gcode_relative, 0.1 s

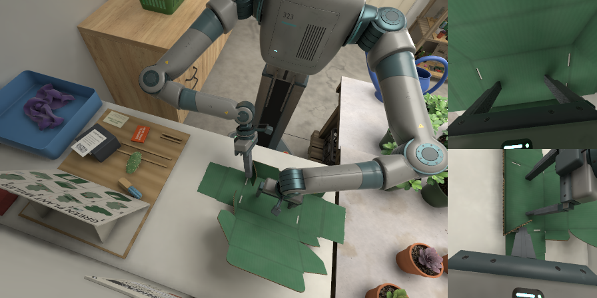R 510 -11 57, 42 32 -85, 91 -14 40, 0. L 560 116 16, -14 0 -99, 1 -100 0, 120. Base. Camera 929 -10 875, -51 -14 -85, -35 94 5

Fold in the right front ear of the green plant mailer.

T1 G91 G1 X-3.3 Y6.4 Z-1.0
T2 G91 G1 X0.0 Y0.0 Z0.0 A0.0 B0.0 C0.0 S120.0
